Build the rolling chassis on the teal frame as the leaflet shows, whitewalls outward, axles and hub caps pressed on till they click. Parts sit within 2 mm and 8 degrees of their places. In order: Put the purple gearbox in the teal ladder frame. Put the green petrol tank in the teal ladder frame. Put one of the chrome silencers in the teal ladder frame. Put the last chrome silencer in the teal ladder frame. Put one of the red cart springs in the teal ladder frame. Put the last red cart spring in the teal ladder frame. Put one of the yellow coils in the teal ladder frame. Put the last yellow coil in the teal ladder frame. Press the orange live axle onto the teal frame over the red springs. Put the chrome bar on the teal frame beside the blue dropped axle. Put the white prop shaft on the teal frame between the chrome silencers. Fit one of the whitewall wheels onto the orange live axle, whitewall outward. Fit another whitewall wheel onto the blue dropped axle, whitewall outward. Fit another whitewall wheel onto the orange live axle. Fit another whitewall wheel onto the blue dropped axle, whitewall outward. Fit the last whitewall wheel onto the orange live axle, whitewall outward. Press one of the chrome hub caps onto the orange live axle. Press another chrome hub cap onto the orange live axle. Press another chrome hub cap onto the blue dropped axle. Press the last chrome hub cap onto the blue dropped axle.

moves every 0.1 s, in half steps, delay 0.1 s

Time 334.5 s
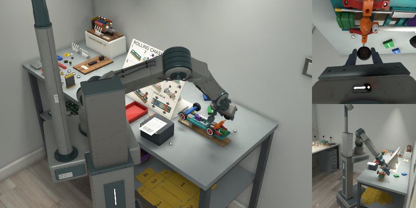C534 R588761607536579549424494565042e522651535

R498502498516516501500
hold
R500502500504502500500
hold
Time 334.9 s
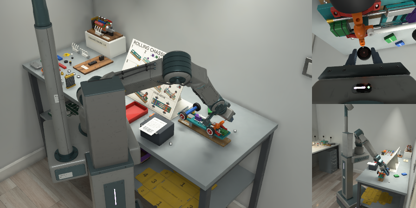C534 R588762607539576553429488570042e522652532

hold
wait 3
R500506500
R500514498500502500500
R500518498500504500500
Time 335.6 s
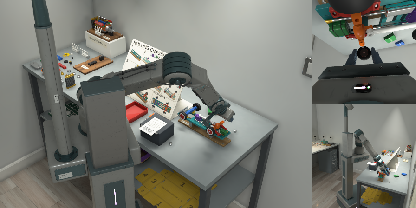C534 R587763607539576553429488570042e522653532

R500516500
R498510498
R496504496500502500500
R494500494
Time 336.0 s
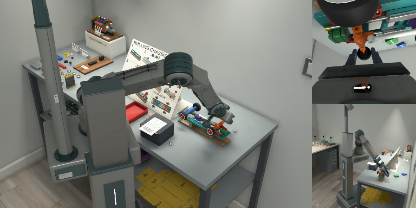C534 R587765607540576552430488571042e523654533

R494498496
R494500494
R494500494
hold
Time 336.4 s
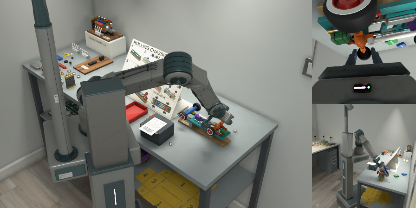C534 R586765606540576552431488571042e522653533

hold
hold
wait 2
R496500498
R492500494498502502500
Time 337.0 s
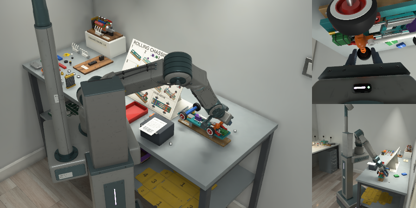C534 R586765605540576552431488571042e522653533

R490500491
R490500491
R490500491
R490498491
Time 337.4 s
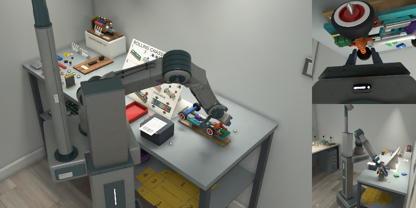C534 R584765604540576551432488572042e521651532

R490498491
R490498491
R492498494
hold
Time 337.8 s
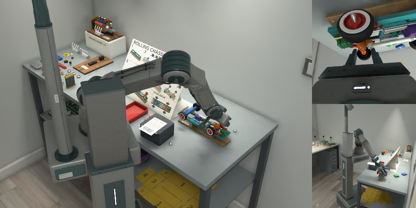C534 R583765602540576551431488572042e521651531

hold
hold
hold
R496498498500500500510
hold
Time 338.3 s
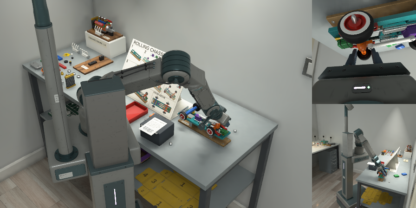C534 R583765602540576551431488572052e521651531

hold
hold
hold
hold
R493486490
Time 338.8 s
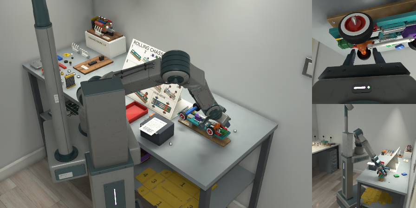C534 R582765602540576551432488572052e520651531

R487468479498500500500
R500450462486496495500
R521440453471492490491
R549436447453486489500
